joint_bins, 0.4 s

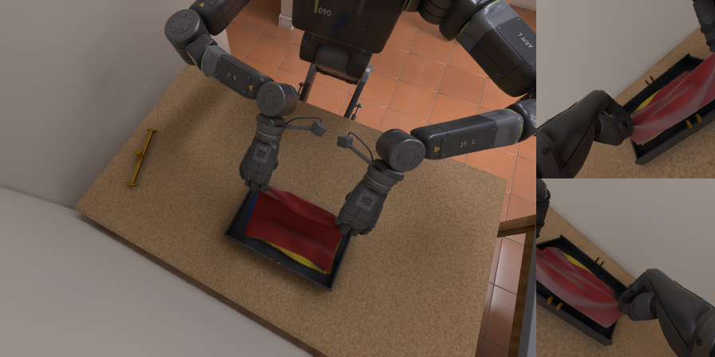R joints 80 18 -82 95 35 -80 73, 556 9 151, 16 1 -99, 98 8 16, 0, tips 15 39 125, 21 51 126, 4 48 126, -12 47 122, -28 49 109. L joints 87 54 -94 108 44 -56 63, 553 222 137, 16 -1 -99, -98 9 -16, 0, tips 15 -37 125, 21 -50 126, 4 -49 125, -13 -47 122, -28 -49 109. Torso joints 308. Base. Camera 734 130 759, -31 -18 -93, -44 90 -3

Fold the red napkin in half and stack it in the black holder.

113 115 115 81 85 175 137 0 128 128 128 128 128 128 128 128 128 128 128 128 128 128 128 103 114 132 94 78 162 146 0 128 128 128 128 128 128 128 128 128 128 128 128 128 128 128 128 128 128 128
